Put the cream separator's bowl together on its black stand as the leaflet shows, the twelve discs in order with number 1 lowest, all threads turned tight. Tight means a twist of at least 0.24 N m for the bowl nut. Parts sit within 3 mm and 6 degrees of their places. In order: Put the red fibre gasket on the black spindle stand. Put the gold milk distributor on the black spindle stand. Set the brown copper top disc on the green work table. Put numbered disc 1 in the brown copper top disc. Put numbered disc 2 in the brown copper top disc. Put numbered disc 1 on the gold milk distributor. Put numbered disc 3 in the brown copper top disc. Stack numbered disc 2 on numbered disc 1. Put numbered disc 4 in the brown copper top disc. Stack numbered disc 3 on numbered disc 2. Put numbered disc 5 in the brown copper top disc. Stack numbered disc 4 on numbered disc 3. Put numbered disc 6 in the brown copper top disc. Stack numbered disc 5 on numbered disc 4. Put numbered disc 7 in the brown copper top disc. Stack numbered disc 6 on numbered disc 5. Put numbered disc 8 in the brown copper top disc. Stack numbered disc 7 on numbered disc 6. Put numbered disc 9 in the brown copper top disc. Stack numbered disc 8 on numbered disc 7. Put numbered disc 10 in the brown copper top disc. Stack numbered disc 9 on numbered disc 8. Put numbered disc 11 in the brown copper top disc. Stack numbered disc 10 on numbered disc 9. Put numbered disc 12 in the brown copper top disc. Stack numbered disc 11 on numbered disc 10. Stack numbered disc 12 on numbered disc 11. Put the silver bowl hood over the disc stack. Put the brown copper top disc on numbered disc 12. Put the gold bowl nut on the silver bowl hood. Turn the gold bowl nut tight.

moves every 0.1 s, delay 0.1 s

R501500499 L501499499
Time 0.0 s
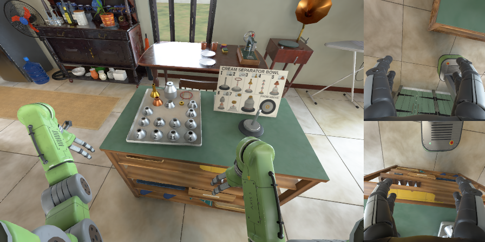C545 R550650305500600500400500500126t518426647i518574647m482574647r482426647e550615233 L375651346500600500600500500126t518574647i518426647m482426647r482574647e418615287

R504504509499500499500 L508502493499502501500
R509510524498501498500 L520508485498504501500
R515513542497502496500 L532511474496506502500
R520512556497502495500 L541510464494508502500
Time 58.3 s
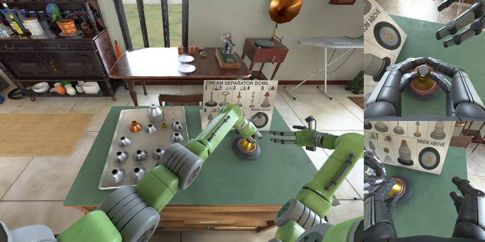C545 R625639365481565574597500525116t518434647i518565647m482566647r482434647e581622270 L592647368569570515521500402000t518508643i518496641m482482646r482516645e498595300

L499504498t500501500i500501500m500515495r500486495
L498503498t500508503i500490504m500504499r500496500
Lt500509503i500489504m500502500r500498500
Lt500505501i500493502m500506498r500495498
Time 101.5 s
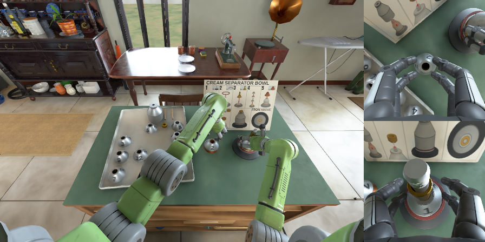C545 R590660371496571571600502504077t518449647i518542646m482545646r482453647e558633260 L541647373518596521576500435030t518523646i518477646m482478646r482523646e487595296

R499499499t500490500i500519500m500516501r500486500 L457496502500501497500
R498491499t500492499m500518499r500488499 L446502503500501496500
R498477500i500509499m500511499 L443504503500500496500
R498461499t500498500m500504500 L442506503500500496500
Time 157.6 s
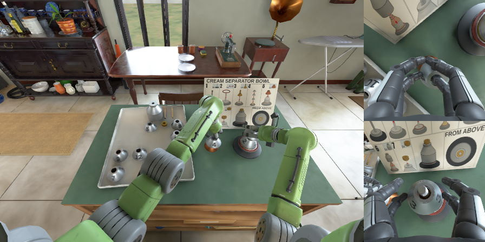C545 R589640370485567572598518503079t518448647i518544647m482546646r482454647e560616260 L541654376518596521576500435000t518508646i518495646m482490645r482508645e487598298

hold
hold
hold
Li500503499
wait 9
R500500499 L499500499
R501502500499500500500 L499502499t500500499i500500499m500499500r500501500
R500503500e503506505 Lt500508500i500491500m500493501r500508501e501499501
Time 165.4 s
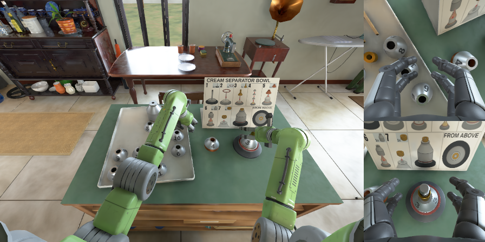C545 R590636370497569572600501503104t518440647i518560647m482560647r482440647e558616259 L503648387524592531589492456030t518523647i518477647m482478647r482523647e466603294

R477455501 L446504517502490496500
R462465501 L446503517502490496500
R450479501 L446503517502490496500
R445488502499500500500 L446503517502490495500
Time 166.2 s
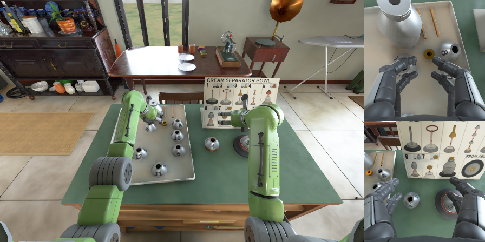C545 R553619372498570571600500503104t518440647i518560647m482560647r482440647e551611259 L459652403525587542596481482030t518523647i518477647m482478647r482523647e448604299

R461524501 L467508510502493497500
R475540500 L481512505
R489552499 L493510501
R497555499
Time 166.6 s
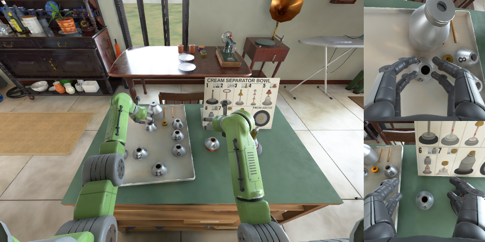C545 R542634373498571570600500504104t518440647i518560647m482560647r482440647e549616256 L450656406525586545597478487030t518523647i518477647m482478647r482523647e444604301

R501554499
R501551499
R501540499
R501528498
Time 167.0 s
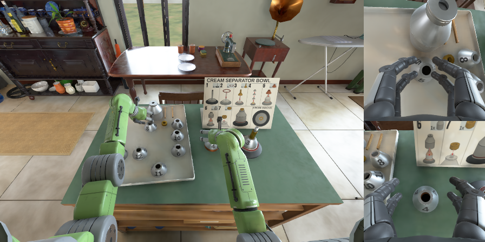C545 R541654373497571570600500504104t518440647i518560647m482560647r482440647e549622253 L450656406525586545597479487030t518523647i518477647m482478647r482523647e443604301

R501514498
hold
hold
R500499499
hold
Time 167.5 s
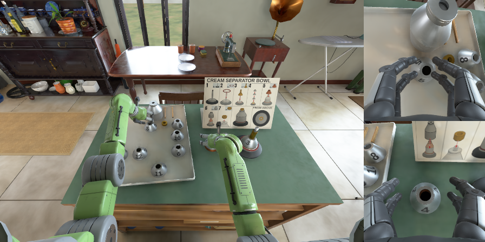C545 R542658373497571571600500504104t518440647i518560647m482560647r482440647e549623252 L450656406525586545597479487030t518523647i518477647m482478647r482523647e443604301

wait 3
R501499499 L501499499
L502499499
R501500499
hold
hold
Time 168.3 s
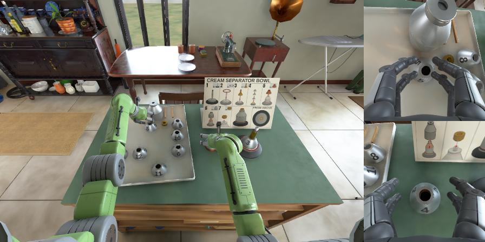C545 R542658373497571571600500504104t518440647i518560647m482560647r482440647e549624252 L450656406525586545597479487030t518523647i518477647m482478647r482523647e444604301

R501504499t500504500i500499500m500497500r500502500 L497505501t500497500i500503500m500503500r500497500
R501509498t500506500i500496500m500495500r500505500 L493510504t500495500i500505500m500505500r500495500
R501512498m500495500 L490514507t500495500i500505500m500505500r500495500
R501510499i500496500m500495500r500505500 L490514507t500495500i500505500m500505500r500495500
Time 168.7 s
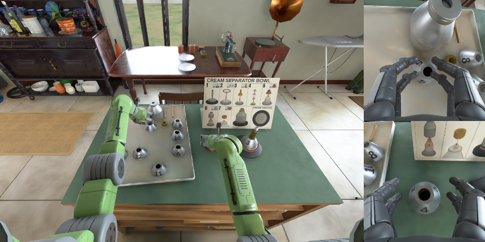C545 R542661373497571571600500504097t518445647i518558647m482556647r482443647e549624252 L448659408525586545597479487023t518519647i518480647m482481647r482520647e442604303

R501506499i500496500r500504500 L494510504t500495500i500505500m500505500r500495500
Rt500501500i500496500 Lt500495500i500505500m500505500r500495500
Rt500499500i500499500m500497500r500502500 Lt500495500i500506500m500506500r500495500
Rt500501500i500497500m500496500r500504500 Lt500495500i500506500m500501500r500494500
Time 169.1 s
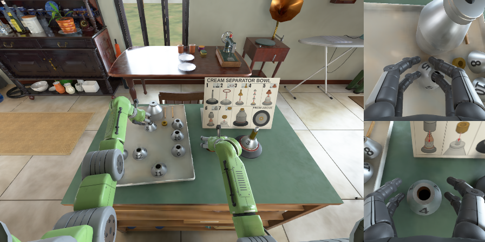C545 R542663373497571571600500504091t518446647i518554647m482553646r482447647e549625251 L446662409525586545597478487011t518513647i518486647m482486647r482515647e442604304

Rt500499500i500499500m500499500r500501500 Lt500495500i500506500r500499500
Rt500503500i500496500m500498500r500503500 Lt500495500i500506500r500500499
Rt500501500i500500499m500502500r500498500 Lt500495500i500506499
R500500499i500501500 Lt500498499i500504498m500506498r500493498
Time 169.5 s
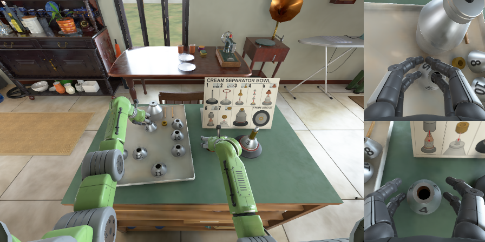C545 R542663373497571571600500504088t518447647i518551647m482550646r482450647e549625251 L446662409525586545597479487000t518507647i518493647m482486647r482514647e442604304

Lt500494496i500511494m500514495r500485495
Ri500501500 Lt500499498i500504498m500506498r500493498
Rm500501500 Lt500498499i500504498m500504499r500496499
hold
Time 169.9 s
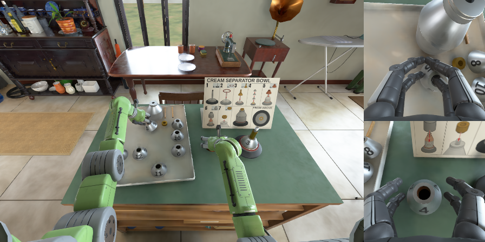C545 R542663373497571571600500504089t518447647i518553647m482552646r482448647e549625251 L446662409525586545597479487000t518507646i518494646m482491645r482508645e442604304

Rt500503500i500498500m500497500r500502500 L500499499t500497499
Rt500505500i500495500m500495500r500505500
R500499499t500505500i500495500m500495500
Ri500495500m500495500r500505500
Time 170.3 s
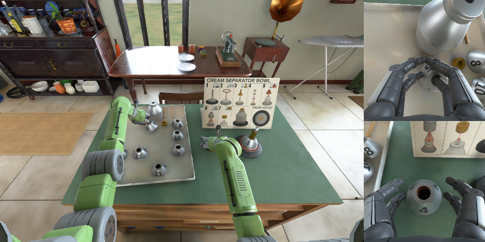C545 R542663373497571571600500504083t518451647i518550647m482549646r482451647e549625251 L446662409525586545597479487000t518507646i518494646m482491646r482508646e442604304

Rt500502500i500495500m500495500r500505500
R500499499i500495500r500505500
Rt500502500m500499500r500499500
Rt500503500m500500501r500499500
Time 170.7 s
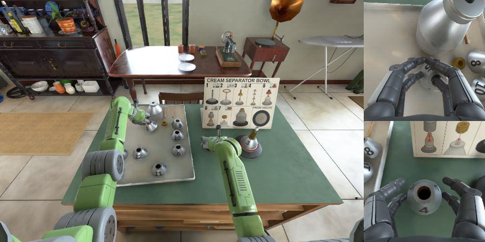C545 R542663373497571571600500504075t518453647i518544647m482546646r482453647e549625251 L446662409525586545597479487000t518507646i518494646m482491646r482508646e442604304

Rt500503500m500500501
Rt500501500i500496500m500495500r500505500
hold
Rt500501500i500496500m500494499r500506500
hold
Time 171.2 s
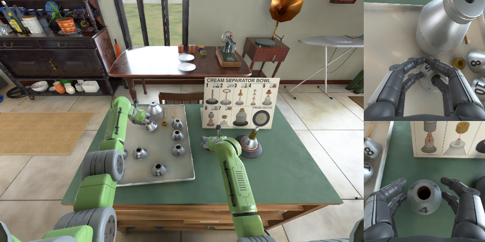C545 R542663373497571571600500504068t518456647i518540647m482545647r482453647e549625251 L446662409525586545597479487000t518507646i518494646m482491646r482508646e442604304

hold
Ri500504500m500498500r500505500 Li500503499
Rm500497500
Rr500506500
Rm500496500r500507500 L500493499
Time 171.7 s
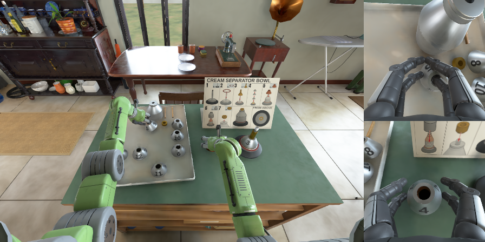C545 R542663373497571571600500504069t518457647i518542647m482546646r482453647e549625251 L446662409525586545597479487000t518507646i518494646m482491646r482508646e442604304

Rm500495500 L500486499
R500499499r500508500 L500477499
Rm500494500r500508500 L501472498
Rm500493500r500509499 L501473499
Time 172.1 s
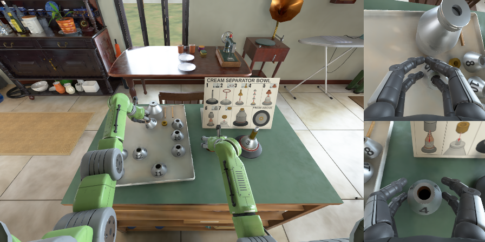C545 R542663373497571571600500504070t518457647i518543647m482546646r482454647e549625251 L446653409525586546597479487000t518507646i518494646m482491646r482508646e442602304

L500480499
Rm500492500r500510499 L500489499
Rm500491500 L500495499
Rr500510500
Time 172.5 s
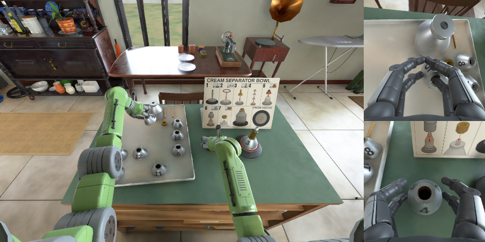C545 R542663373497571571600500504070t518457647i518543647m482546647r482455646e549625251 L446649409525586545597479487000t518507646i518494646m482491646r482508646e442599304

Rm500490500
R500498499m500489500r500511500 L501499498
R500491499 L509499495500502501500
R500481499m500488500 L520498492500504502500
R500467499r500512499 L535498488499506503500
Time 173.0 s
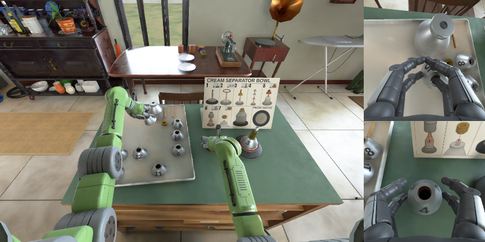C545 R542661373497571571600500504070t518457647i518543647m482546647r482455647e549624252 L448649408525586545597479486000t518507646i518494646m482491646r482508646e443600303

R501456498m500487499 L546498484498508504500
R501448499r500513499 L553497481498509504500
R501446499m500486499 L555496481498510504500
R505445499m500486499r500514499 L555497480498510505500
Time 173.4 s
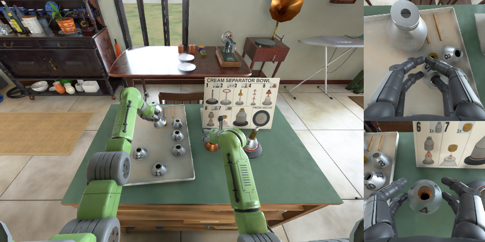C545 R542640373497570571600500504070t518457647i518543647m482546647r482455647e548618254 L470648401525588540595485474000t518507646i518494646m482491646r482508646e452601299

R511448498m500485499 L554498481498510505500
R525456498500500502500r500515499 L555498481497510504500
R539468497500500504500m500484499 L555497481497510504500
R550482497500500506500 L555497480498510505500
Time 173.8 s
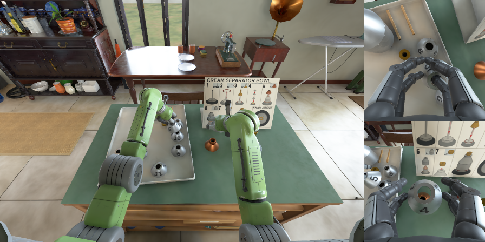C545 R549624372496570571600502504070t518457647i518543647m482546647r482455647e550612258 L489648394524591534592490462000t518507646i518494646m482491646r482508646e462600297

R554492496499500506500r500516499 L555497480498510505500
R555497496499500506500m500483498 L555497481498510504500
R555499496500500506500r500517499 L555497481498510504500
R554501496500501506500m500482498 L553498481498510505500
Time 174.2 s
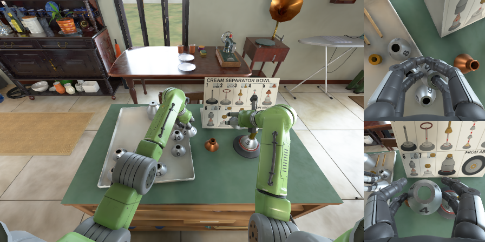C545 R571620371489570570599511504070t518457647i518543647m482545647r482455647e556610261 L512647387522593529587495450000t518507646i518494646m482492646r482508646e472597297

R551504496500501505500r500518498 L553497480498510504500
R536516497500500503500m500482498 L550497481498510504500i500504498
R520530498r500519498 L545498483498509504500
R507534498m500481498 L532503488499506502500
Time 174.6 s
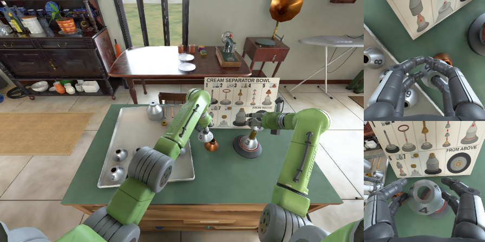C545 R588625370484570570598518504070t518457647i518543647m482545646r482455647e562610264 L533647379519596523579499438000t518507646i518494646m482492646r482508646e484591298

R501529498r500520498 L519509492499504501500
R498523498 L508514495
R498519499m500480498 L502515498
R499512499r500521498 L499512499t500498499
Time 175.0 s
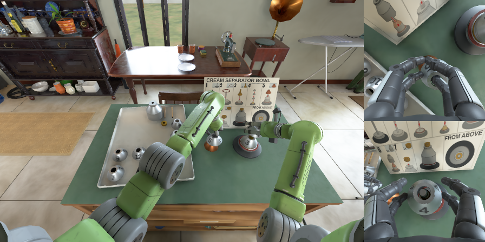C545 R590637370485570570598517504070t518457647i518543647m482545646r482455647e561615262 L541651376518596521576500435000t518507646i518494646m482492646r482508646e487592298

Re504527507 Le499517500
Rm500479498r500522497
Li500503499e499511500
hold
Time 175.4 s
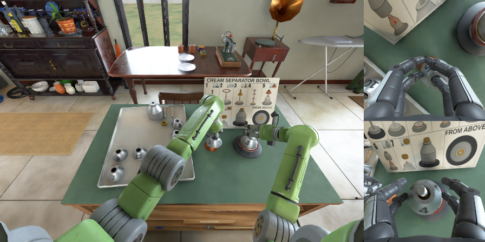C545 R590639370485569570598517504070t518457647i518543647m482545647r482455647e562621263 L541653376518596521576500435000t518507646i518494646m482492646r482508646e487595298

Rm500478497r500523497
hold
hold
Rm500477497r500524497
